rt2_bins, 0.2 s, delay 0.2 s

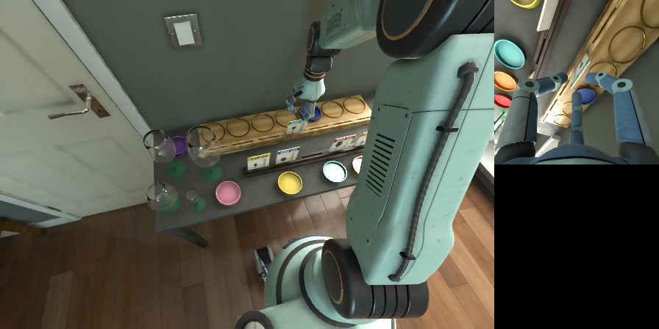R 470 -111 179, -2 0 -100, 100 1 -2, 32, tips 0 -24 147, 21 12 146, -20 12 146. Base. Head -14 62. Camera 34 195 717, 45 -11 -88, -24 -97 0

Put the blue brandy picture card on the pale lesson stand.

0 102 145 122 127 132 128 196 128 128 128 128 128 128 128 128 128 128 128 128 128 128
